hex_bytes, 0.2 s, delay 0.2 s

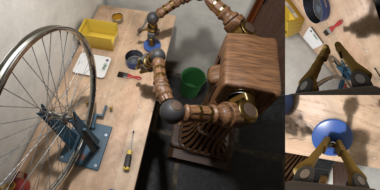R 39 1082 1012, 0 100 0, 23 0 97, 15. L -36 935 687, -41 86 30, 70 51 -50, 16. Camera 1998, -2 87 49, 100 3 0

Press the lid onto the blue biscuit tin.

89F6BD677800800800FFF800800800800800800D70
